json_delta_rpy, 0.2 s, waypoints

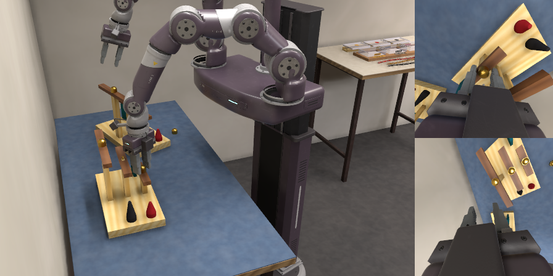R 353 -398 363, 28 -20 -94, -89 31 -33, 40. L 431 -38 123, 0 0 -100, 95 31 0, 34. Base. Camera 905 1009 845, -50 -72 -48, -82 58 -1

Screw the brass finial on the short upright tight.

{"right": {"position": {"x": -0.1, "y": 0.0, "z": 0.1}}, "left": {"position": {"x": -0.9, "y": 0.3, "z": 0.1}, "rotation": {"roll": 0.0, "pitch": 0.1, "yaw": -23.0}, "grip": 0.00}}
